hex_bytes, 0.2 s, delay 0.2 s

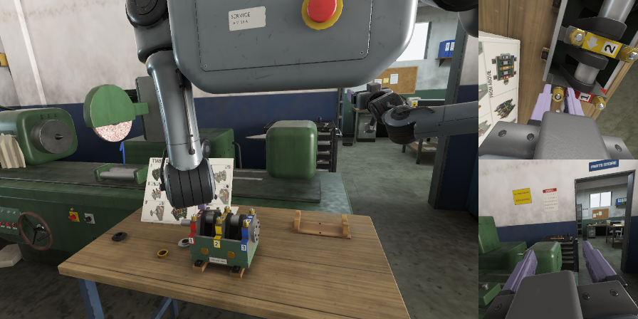R 430 37 901, 12 -19 97, 98 -10 -14, 80. L -151 398 827, -1 100 0, -19 0 -98, 26. Base. Camera 1370, -1 28 96, 100 5 0

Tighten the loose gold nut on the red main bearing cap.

8008008008008008002667FF7FD7EA7F87FD306AB1800800800
